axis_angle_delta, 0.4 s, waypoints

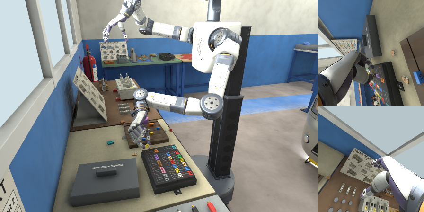R 596 -64 1261, 0 0 -100, 100 0 0, 96, tips 15 -12 123, 21 106 124, 4 106 125, -13 107 122, -28 104 102. L 504 428 876, -42 59 -69, -81 -59 0, 5, tips 14 -32 124, 18 -60 125, 7 -44 63, -10 -41 57, -22 -41 52. Base. Camera 579 1133 1352, -17 -90 -39, -98 19 0

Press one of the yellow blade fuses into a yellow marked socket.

right position: -0.1 0.1 0.1; rotation: -0.60 -0.79 -0.15 0.1; thumb: 0.0 0.0 0.0
left position: -4.4 3.4 0.7; rotation: -0.79 -0.49 -0.37 29.4; gripper: 0.0; thumb: 0.5 -2.0 -0.7; index: 0.1 2.0 -0.8; middle: 0.0 -0.1 -0.1; ring: 0.0 -0.1 -0.1; little: 0.0 -0.1 -0.1
base: 0.0 0.0 0.0
